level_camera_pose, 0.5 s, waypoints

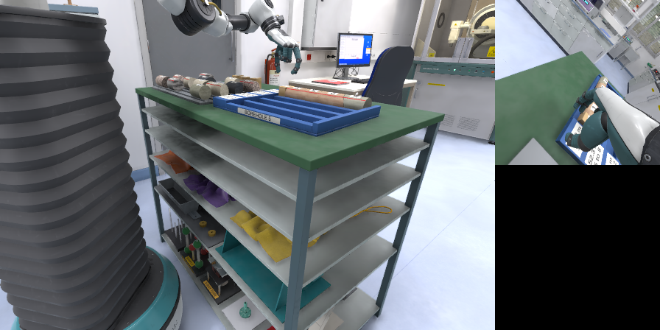R 143 78 1030, 0 100 0, 79 0 -62, 51, tips 15 14 124, 24 80 125, 6 79 125, -10 41 66, -22 39 60. Base. Camera 1060, 0 41 91, 100 -1 0
R536520507500600500579500438051t500500500i500500500m500500500r500500500l500500500 B500500500

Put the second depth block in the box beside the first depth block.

R536520507500600500579500438050i501500500l501501499 B564584545
